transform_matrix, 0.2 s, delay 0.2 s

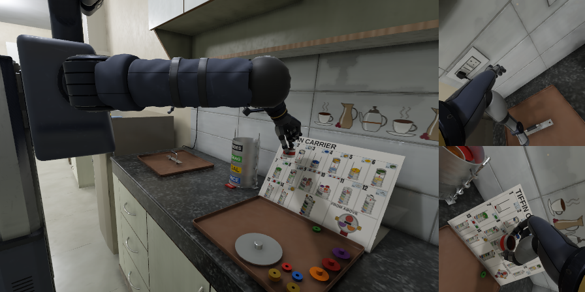R 662 -293 238, 9 -34 -94, 96 27 0, 23, tips 15 21 124, 15 72 126, 7 45 63, -10 42 56, -22 42 51. L 590 356 318, 17 0 -98, -98 3 -17, 96, tips 15 37 106, 21 -130 107, 4 -131 108, -13 -131 105, -30 -124 84. Base. Camera -25 -742 426, 61 76 -23, 78 -62 4
right matrix: -0.259 0.961 0.092 0.662 0.901 0.275 -0.335 -0.293 -0.348 -0.004 -0.938 0.238; gripper: 0.023; thumb: 0.015 0.021 0.124; index: 0.015 0.072 0.126; middle: 0.007 0.045 0.063; ring: -0.010 0.042 0.056; little: -0.022 0.042 0.051
left matrix: -0.026 -0.984 0.174 0.590 -1.000 0.026 -0.004 0.356 0.000 -0.174 -0.985 0.318; gripper: 0.096; thumb: 0.015 0.037 0.106; index: 0.021 -0.130 0.107; middle: 0.004 -0.131 0.108; ring: -0.013 -0.131 0.105; little: -0.030 -0.124 0.084
base: 0.000 0.000 0.000

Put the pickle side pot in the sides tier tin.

right matrix: -0.510 0.838 0.191 0.685 0.787 0.545 -0.290 -0.216 -0.348 0.002 -0.938 0.279; gripper: 0.008; thumb: 0.016 0.030 0.123; index: 0.016 0.062 0.123; ring: -0.011 0.042 0.056; little: -0.021 0.041 0.052
left matrix: -0.026 -0.984 0.174 0.590 -1.000 0.026 -0.005 0.356 0.000 -0.174 -0.985 0.318; ring: -0.013 -0.131 0.104; little: -0.030 -0.125 0.084
